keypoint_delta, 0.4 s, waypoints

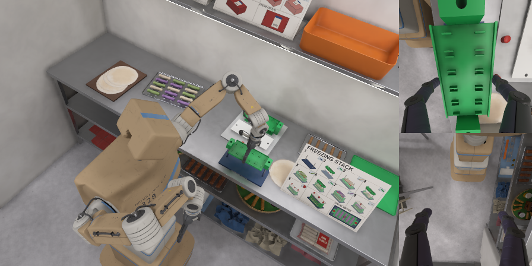R 67 1172 461, 0 100 0, 53 0 85, 126, tips 0 -74 146, 0 74 147. L 380 1277 898, 1 100 0, 53 -1 85, 99, tips 0 59 147, 0 -57 147. Base. Camera 1414, 7 78 62, 100 -9 0

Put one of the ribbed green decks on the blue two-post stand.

R500500500 L501559501492501485508500510t500488501i500518501 B500500500
